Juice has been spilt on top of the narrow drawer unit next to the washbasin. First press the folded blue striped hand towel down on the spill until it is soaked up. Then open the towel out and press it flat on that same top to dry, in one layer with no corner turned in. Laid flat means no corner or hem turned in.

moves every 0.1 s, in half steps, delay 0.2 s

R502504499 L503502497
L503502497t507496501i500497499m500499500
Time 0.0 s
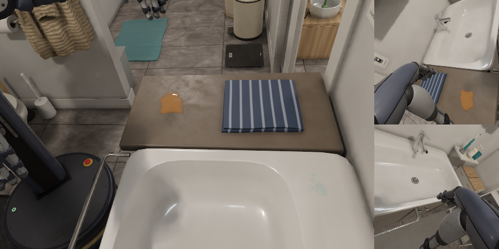C548 R417583320500600500561500421096t515488623i521606624m504606625r487607622l472604602e328537306 L464572410500600500438500579096t515512623i521394624m504394625r487393622l472396602e433581481

Lt537474501i501491496m500491499r500496499
R503502497 Lt558443487i503475486m500478495r499487495l497496497
Lt551418467i505470479m500461483r497472485l494491493
Lt511411453i505470475m500464479r496469480l490484486
Lt486437463i503484485r496478484l491484485
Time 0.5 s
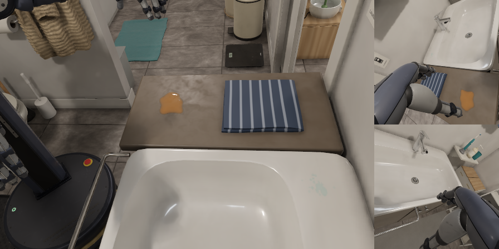C548 R417583320500600500561500421096t515488623i521606624m504606625r487607622l472604602e328537306 L464572410500600500438500579090t551490624i522385620m504384624r487388620l471395602e433580481

Lt480467480i501492491m500491491r498489489l493487486
Lt486487492i500496495r499496495l497495493
Lt493495497
L509512497499498498500l499498497
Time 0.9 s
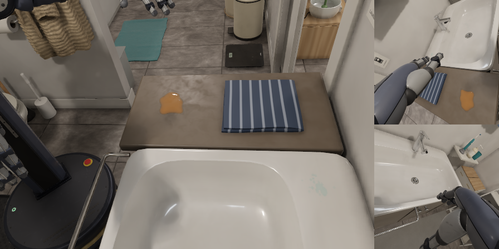C548 R417583320500600500561500421096t515488623i521606624m504606625r487607622l472604602e328537306 L464572410500600500438500579032t563401577i526359601m504348604r483358600l462380589e433580481

L519526493499492496500t498499500i501497496
L532542488495486493500
L542554487495482491500
L551564483493478488500
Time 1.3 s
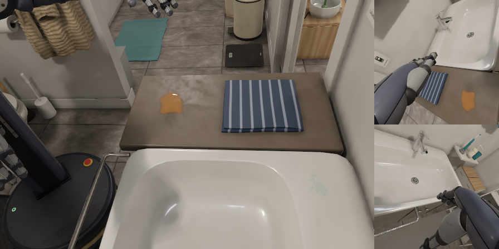C548 R417583320500600500561500421096t515488623i521606624m504606625r487607622l472604602e328537306 L466574410502600499436502577028t556396574i526359600m504347602r483356598l461380589e433582481

L559574481493476486500t501500500
L563582479492474484500
L565584480491472482500
L566584478489472483500t497499500
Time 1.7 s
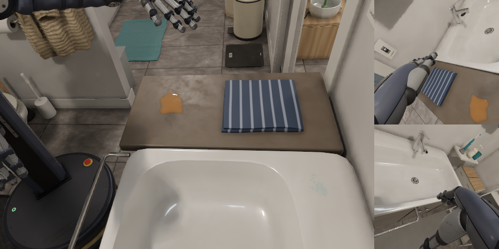C548 R417583320500600500561500421096t515488623i521606624m504606625r487607622l472604602e328537306 L476587407510599495426511566028t556396575i527359600m504347602r483356598l461380589e430592480

L566584478490472484500
L566586478492472484500
L566586478491470482500
L566586478489470483500t501500500
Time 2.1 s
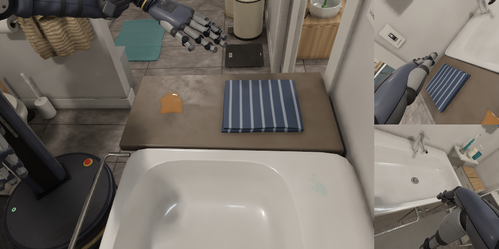C548 R417583320500600500561500421096t515488623i521606624m504606625r487607622l472604602e328537306 L489602403521597492417522551028t556396575i527359600m504347602r483356598l461380588e426602479

L566586478489472483500
L565588479491472482500t501500500e479558454
L559592481491470482500t501500500e474560448
L547594483493476486500
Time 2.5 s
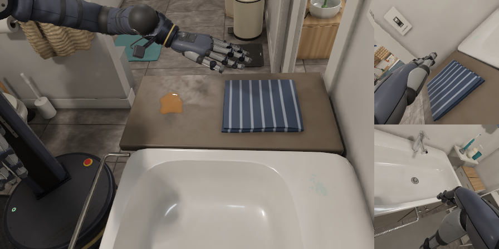C548 R417583320500600500561500421096t515488623i521606624m504606625r487607622l472604602e328537306 L503620399534594492411535530027t555396575i527359600m504347602r483356598l461380588e423613471

L533596486495486491500t499500500
L523586492t501500500
L514574497t500500499
L508558499t501500500
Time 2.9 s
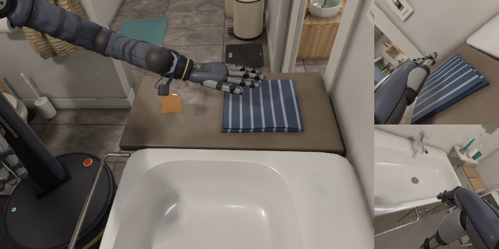C548 R417583320500600500561500421096t515488623i521606624m504606625r487607622l472604602e328537306 L515641395546589495412546511028t556396574i527359600m504347602r483356598l461380588e419625459

L504544501
L504526501
L503514503t499500500
Lt500501500
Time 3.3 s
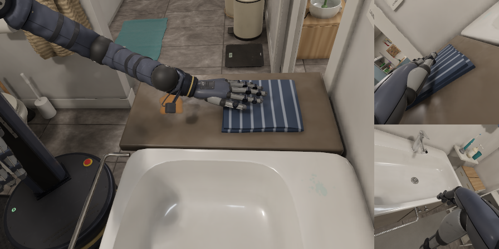C548 R416583319500600500561500421096t515488623i521606624m504606625r487607622l472604602e328537306 L516653395546588495412547511028t556396574i527359600m504347602r483356598l460379588e415628456

Lt499500500
L505504502
hold
hold
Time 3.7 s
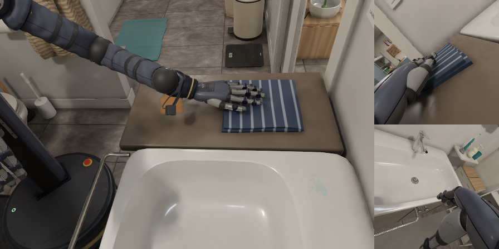C548 R416583319500600500561500421096t515488623i521606624m504606625r487607622l472604602e329537307 L516654395546588495412547510028t556397574i527359600m504347602r483356598l460379588e415629456

L508508504
L510508503
hold
R504504499 L504506499
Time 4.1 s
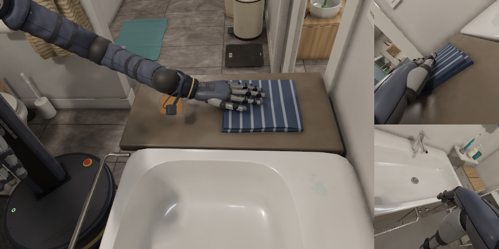C548 R417583320500600500561500421096t515488623i521606624m504606625r487607622l472604602e329536307 L516654395546588495412547510028t555396574i527359600m504347602r483356598l460379588e415628456

hold
hold
hold
L503510497
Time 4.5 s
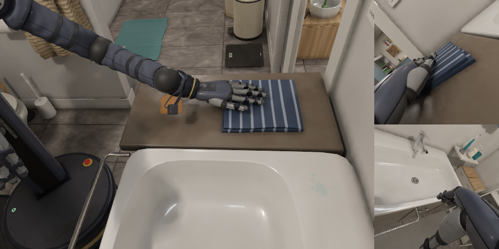C548 R417583320500600500561500421096t515488623i521606624m504606625r487607622l472604602e329536307 L517654396546588494412547510028t555396574i527359600m504347602r483356598l460379588e415628456

L503514497
L501516497
L501516497
L501516497
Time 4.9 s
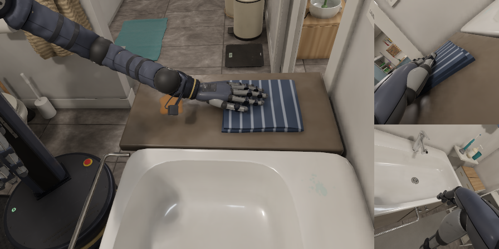C548 R417583320500600500561500421096t515488623i521606624m504606625r487607622l472604602e329537306 L517655396546588494412547510028t555396574i527359600m504347602r483356598l460379588e415629455

L504516499
L504518499l500498497
L502518499i500499498
L502522499t501500500i500499497l500497496e497500510
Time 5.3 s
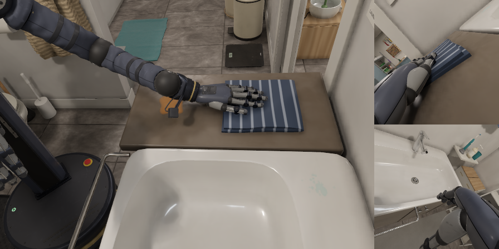C548 R417583320500600500561500421096t515488623i521606624m504606625r487607622l472604602e328537306 L517658395547588494412547510028t555396574i526358599m504347602r483356598l460379587e414630454

L504506499i500499497e497500510
L504504501501500502500i501498495l499497496e496500508
L504506501i501499496l499498497
Li501498494l499499498
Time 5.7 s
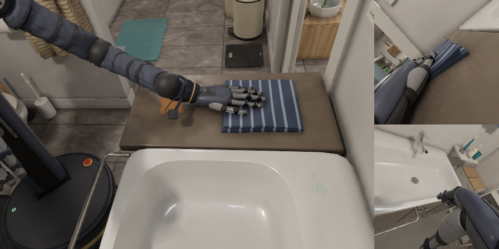C548 R416583320501600500561500421096t515488623i521606624m504606625r487607622l472604602e328537306 L517658395547588494413548510028t555396574i526357598m504347602r482355597l460378586e414630454

Li500499499
Li500499501l500499499
L499508503i500500501l500498497
L487508505i500502503
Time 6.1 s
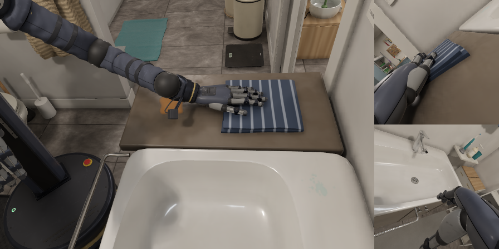C548 R416583319500600500561500421096t515488623i521606624m504606625r487607622l472604602e329537306 L517658395547588494412547510029t556396574i527355593m504347602r482355597l460378586e414630455

L472508506
L456510508t500500501l500499499
L441510509l500498497
L429510509
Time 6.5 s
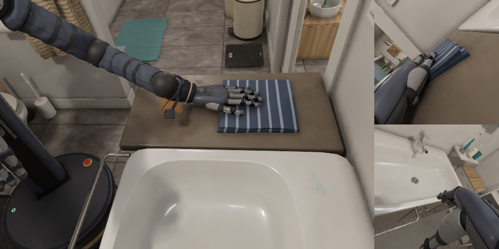C548 R417583320500600500561500421096t515488623i521606624m504606625r487607622l472604602e329536307 L514658396547588494412547510029t556396574i527356596m504347602r483355597l460378586e412630457

L421510510t501501500l499498497
R503504497 L414510508t500500501l499499497
L414510508l499499497
L414512508503502501500l499499497
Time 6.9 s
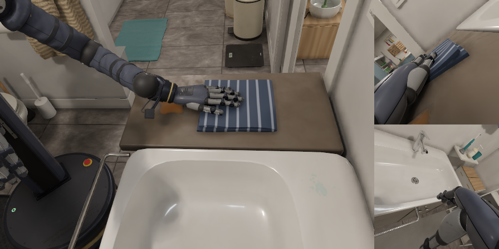C548 R417583320500600500561500421096t515488623i521606624m504606625r487607622l472604602e329536307 L499658398547588494412547510029t555396574i527357597m504347602r483355597l460377586e402634463

L414512508l500498496
L416510509t501501500l500498495
L424510508501500502500l499497494
L436512506l499497493
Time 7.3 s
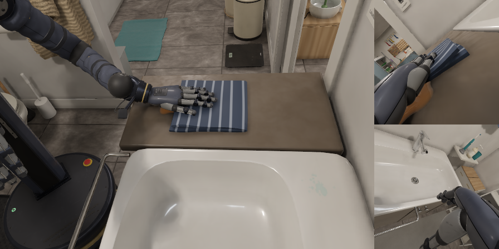C548 R417583320500600500561500421096t515488623i521606624m504606625r487607622l472604602e329537306 L480658400547588494413547511029t555396574i527356596m504347602r483355597l460377586e388637469

L450512503l500498497
L465510502m501500500l500501500
L477510502t502501501l501503504
Lr499500501
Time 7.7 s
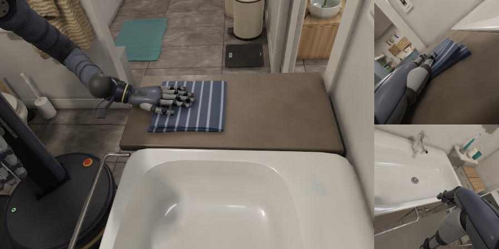C548 R416583320500600500561500421096t515488623i521606624m504606625r487607622l472604602e329537306 L466658401547588494412547511029t555396574i527356596m504347602r483355597l459374581e377637473

hold
hold
Ll500500501
Li500501501r500501501
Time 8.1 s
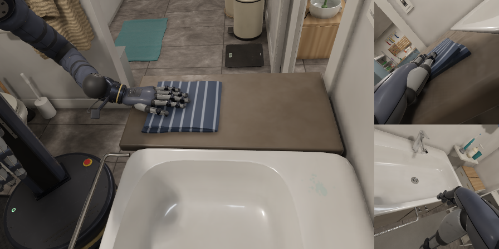C548 R416583320500600500561500421096t515488623i521606624m504606625r487607622l472604602e329537306 L463658401547588494412547511029t556396574i527356596m504347602r482354597l460377584e374637473

L501514504
L501516504
L503518501r500501500
L503518501
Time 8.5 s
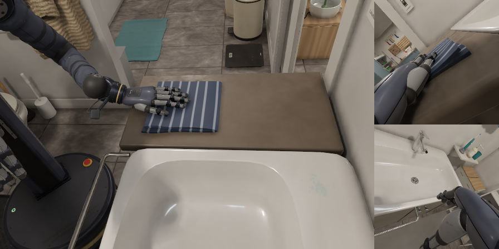C548 R416583320500600500561500421096t515488623i521606624m504606625r487607622l472604602e329536307 L463658401547588494412547511029t556396574i527356596m505347602r482355597l460377585e374637474

L503520501i500501502l500501500
Lt501501501m500500501r501501501
L501520502i499501502
L501522504t500501501r501501502l500501501
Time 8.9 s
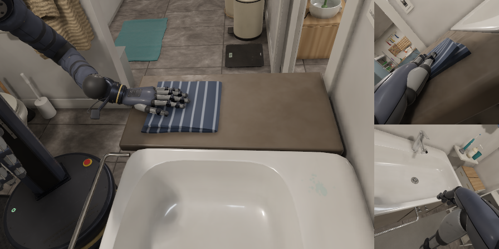C548 R416583320500600500561500421096t515488623i521606624m504606625r487607622l472604602e330536307 L463659401547588493413548510029t556396574i527356596m505346601r482355596l460377585e374637474

hold
Lt500501501m500501500
Lt499501502
L503522501m499500499
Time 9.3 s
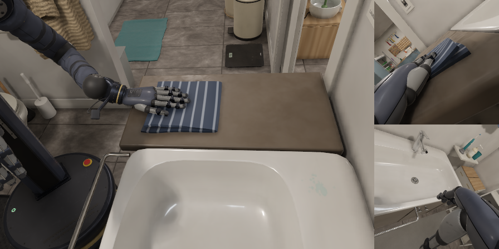C548 R416583320500600500561500421096t515488623i521606624m504606625r487607622l472604602e330536307 L463659401547588493413548510030t555396574i527356597m505346602r482355597l460377584e373637474

Lt498500502i500501500m499501499l499501502
Lt498500501m499501499
Lt497500501m499501498
hold
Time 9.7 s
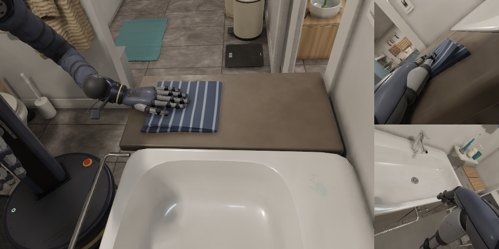C548 R416583320501600500561500421096t515488623i521606624m504606625r487607622l472604602e330536307 L463659401548588493413548511029t554396574i527356597m504347603r482355597l460377585e373637474

Lm500499496l500501501
Lt498500501
Lm501501501r500502502
Lm501501503
